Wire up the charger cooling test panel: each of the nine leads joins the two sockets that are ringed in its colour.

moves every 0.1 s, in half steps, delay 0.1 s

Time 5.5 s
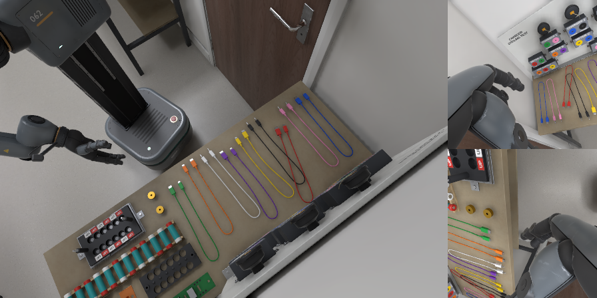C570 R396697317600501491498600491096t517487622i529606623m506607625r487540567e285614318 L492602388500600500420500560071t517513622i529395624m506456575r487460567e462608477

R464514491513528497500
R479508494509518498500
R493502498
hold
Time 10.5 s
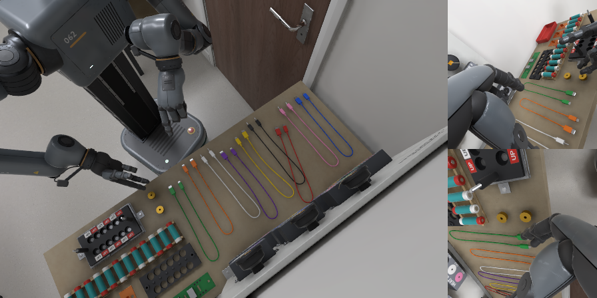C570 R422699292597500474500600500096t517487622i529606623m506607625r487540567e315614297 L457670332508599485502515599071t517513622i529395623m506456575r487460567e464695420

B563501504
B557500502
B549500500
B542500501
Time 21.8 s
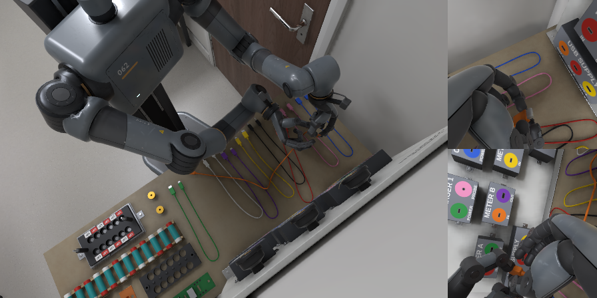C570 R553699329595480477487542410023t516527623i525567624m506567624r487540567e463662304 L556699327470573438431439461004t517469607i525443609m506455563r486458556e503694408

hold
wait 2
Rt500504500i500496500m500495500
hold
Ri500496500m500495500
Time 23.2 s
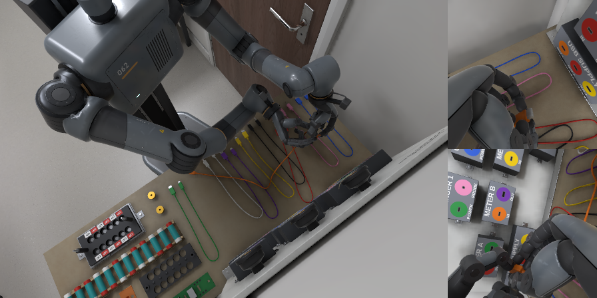C570 R554699329595481477487542410008t517530623i524557625m506554625r487540567e463662304 L556699327470573438431439461004t517469607i525443609m506455563r486458556e503694408

Rt502521493i499489496m500491494r500500497
Rt503530488i499484494m500487491
Rr500500497
Rr500500497
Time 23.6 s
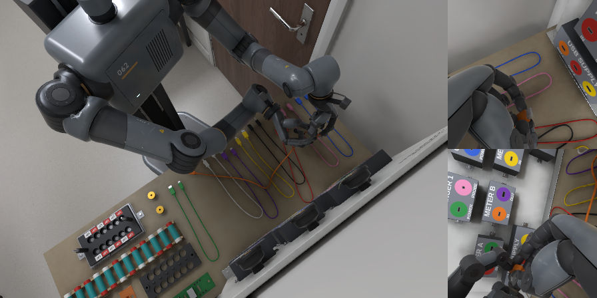C570 R554699329595481477487542410003t517534623i524556624m506553624r487540564e463662304 L556699327470573438431439461004t517469607i525443609m506455563r486458556e503694408

R501500502r500500497
Ri499485494m500486492r500500497
Rt504529488i499484494m500485492r500500497
Rt505532485i499482492m500483490
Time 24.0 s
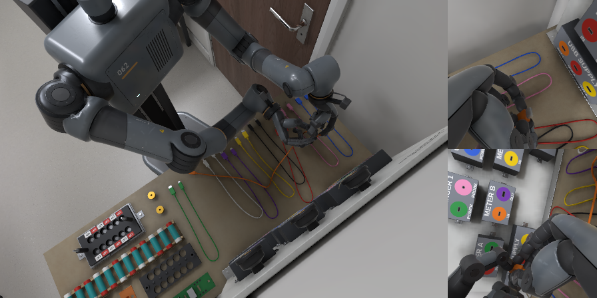C570 R554699329595480477487542410003t517534623i524556624m506553624r487540561e463663304 L556699327470573438431439461004t517469607i525442609m506455563r486458556e503694408

Rt505536482i498480491m500481489r500501498
Rt506538481i498478490m500479488r500501498
hold
Rt506538480m500479487r500501499
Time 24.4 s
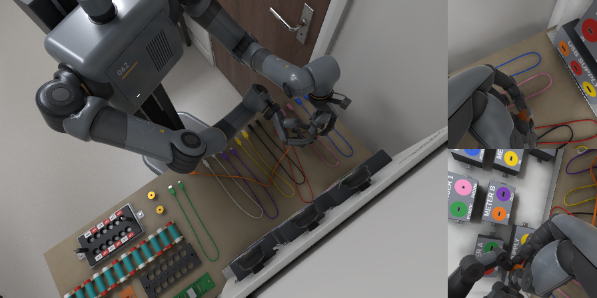C570 R554699329595481477487542410002t517535623i524555625m506553625r487541558e463663304 L556699327470573438431439461004t517469607i525442609m506455563r486458556e503694408

Lt501495498i499506497
Lt501500500i500501500
Lt500501500i500499500
Lt500502500i500498500
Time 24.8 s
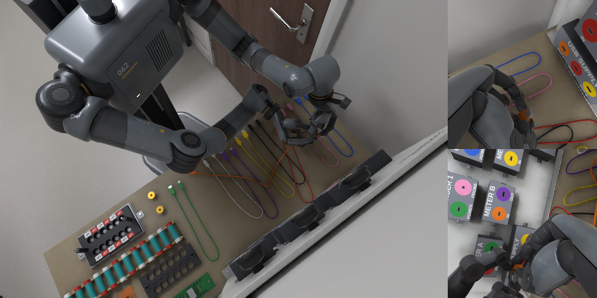C570 R554699329595481477487542410002t517535623i524555625m506553625r487542557e463663304 L556699327470573438431439461004t517469607i525442609m506455563r486458556e503694408

Lt500503500i500498500
Rt505536482m500479488r500501499 Lt500503500i500498500
Rt504530487i499482492m500482490 Lt500507501i501491500m500501504r500501504
Rt504528488i499483493m500483491 Lt500505500i501490499m500502507r500502506
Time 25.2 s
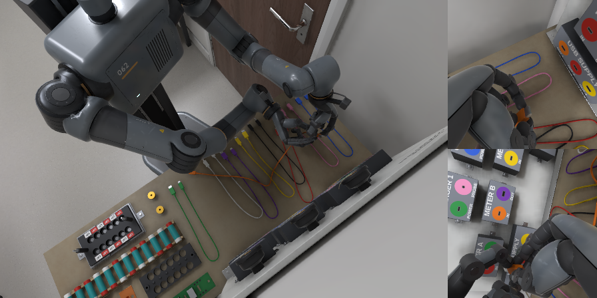C570 R554699329595481478487542410002t516535623i524555625m506553625r487542557e463663304 L556699327470573438431439461009t518472607i525439609m506455563r486458556e503694408

Rt504529488 Lt500501500i501494499m500501508r500502507
Lt500499500i500499500m500500506r500501506
L498498501m500500502r500500504
L500496503m500500503r500500503
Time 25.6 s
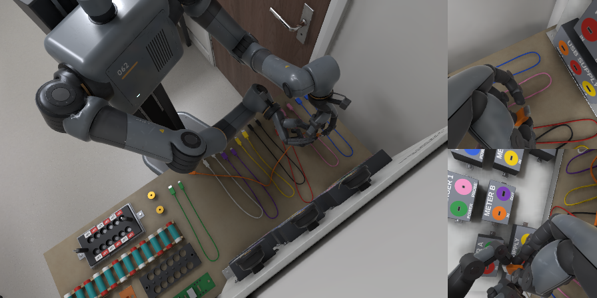C570 R554699329595481478487542410003t516535623i524555625m506553626r486543556e463663304 L556699327470573438431439461016t517476607i526431609m506457571r487460564e503694408

L505490509m500500503
L511478520
L511472524
L509476521
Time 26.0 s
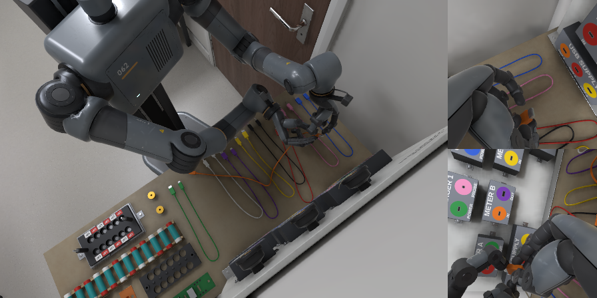C570 R554699329595481478487542410003t516535623i524555625m506553626r486543556e463663304 L557696329470573438431439461015t518476607i526432609m506457574r487460567e504693409

L506484513
L501492504
hold
hold
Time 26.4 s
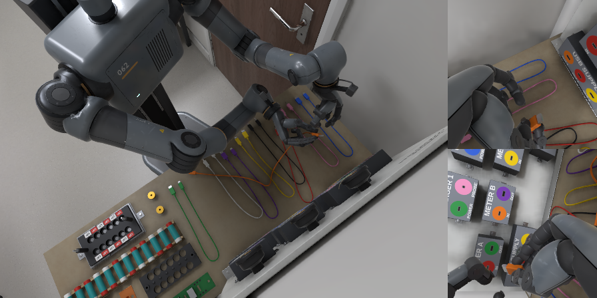C570 R554699329595481478487542410003t516535623i524555625m506553626r486543556e463663304 L559693332470573438431439461015t518476607i526432609m506456575r487460567e505692409

L500500500
L502500509499500496500
R502500499502500499500 L503498526498500488500
R512506498510500500500 L505498555498498478500
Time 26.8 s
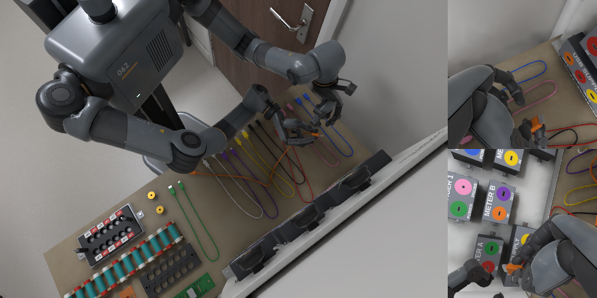C570 R554699329595480477487542410003t516535623i524555625m506553626r486543556e463663304 L559693333472573438429441462015t518476607i526432609m506456575r487460567e505693410

R530514499523500497500 L509498585498498466500
R552526497542498495500 L510498599499498460500
R569538496556496494500t505532486i498481492m500481489 L508498593500498462500
R578542492566496493500t505535484i498480491m500480488 L505498570499500470500
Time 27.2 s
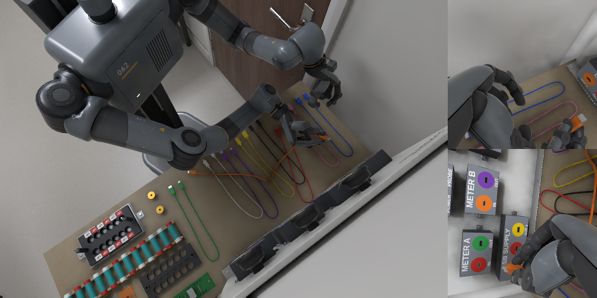C570 R563703329595483474490562422003t516535623i524555625m506553626r486543556e463664307 L562692351492577437417460461015t518476607i526432609m506456575r487460567e497697426

R574544487571496492500t506538480i498478489m500478486 L504500537499500483500
R563540483571496492500t506540479i498477489m500477486e508490504 L503500513499500493500
R553536481568496492500e510476490
R547526475556498494500i498477489e508480491
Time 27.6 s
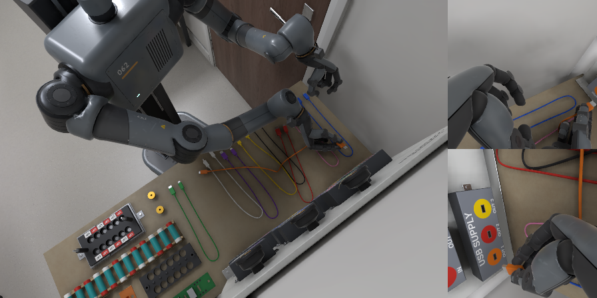C570 R578713326595492470496592462002t516535623i524555625m506553626r486543556e463665311 L563692359502577437413470461015t517476607i526432609m506456575r487460567e490698437

R539520475540498496500e504490499
R527512479524498499500e503492500
R515504483510498500500e503490500
R507498489t506535484i498480491m500479488e503492500
